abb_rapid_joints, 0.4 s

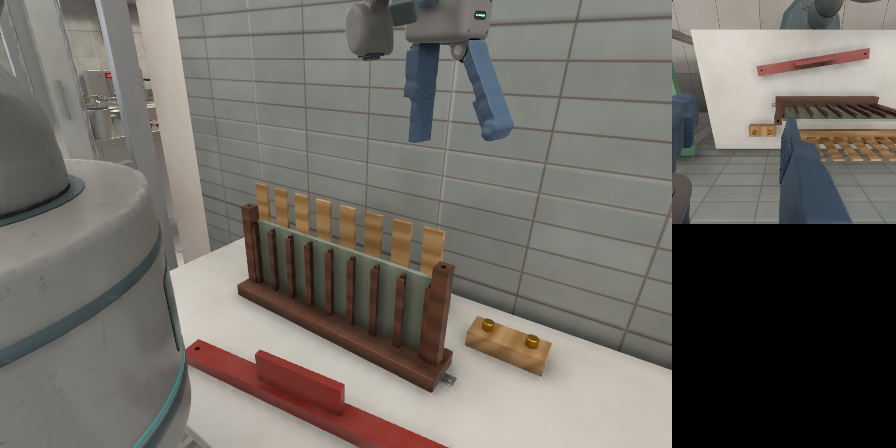R joints 12 22 119 0 39 -12, 480 -98 443, 0 0 -100, 0 100 0, 90. Torso joints 410. Base. Camera 102 -425 534, 54 74 -40, 80 -60 0
MoveAbsJ [12.3,22.0,118.6,0.0,39.3,-12.3], vmax, fine, tool0;
g_MoveTo 90.0;
Set_torso [410.1];
Set_base [0.0,0.0,0.0];

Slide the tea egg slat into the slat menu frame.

MoveAbsJ [12.3,21.9,118.5,0.0,39.6,-12.3], vmax, fine, tool0;
Set_torso [383.0];
